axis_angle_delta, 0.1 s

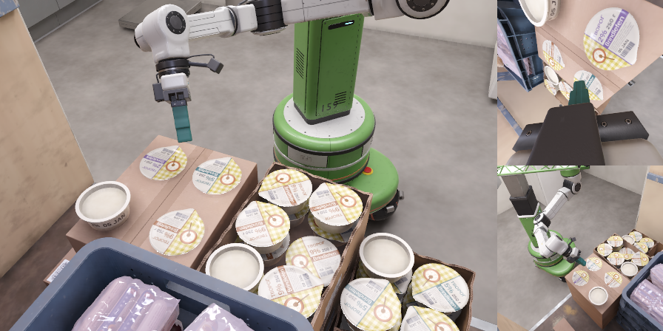R 418 -599 464, 63 -11 -77, -76 15 -64, 0. Camera 1113 -672 1036, -69 20 -70, 34 94 -6

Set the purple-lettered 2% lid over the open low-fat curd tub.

position: -1.9 -4.7 -1.4; rotation: -0.16 -0.33 -0.93 9.7
